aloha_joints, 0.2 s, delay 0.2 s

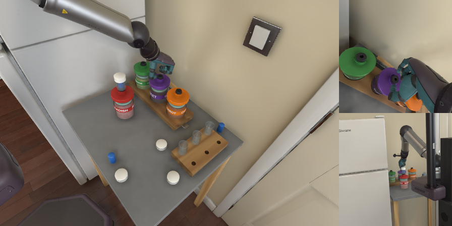R joints -13 50 -37 82 52 25 -32, 689 -104 147, -4 -2 -100, 97 -24 -3, 23, tips 16 20 107, 17 72 108, 6 44 67, -10 41 60, -22 40 53. Torso joints 703. Camera 171 -468 630, 58 34 -74, 57 -82 7
[-0.235, 0.878, -0.638, 1.428, 0.900, 0.441, -0.550, 0.24, 0.016, 0.020, 0.107, 0.017, 0.072, 0.108, 0.006, 0.044, 0.067, -0.010, 0.041, 0.060, -0.022, 0.040, 0.053, 0.703]

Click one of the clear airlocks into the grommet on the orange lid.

[-0.286, 0.838, -0.733, 1.406, 0.870, 0.536, -0.501, 0.23, 0.016, 0.021, 0.106, 0.017, 0.073, 0.108, 0.006, 0.044, 0.073, -0.010, 0.042, 0.063, -0.022, 0.040, 0.058, 0.703]
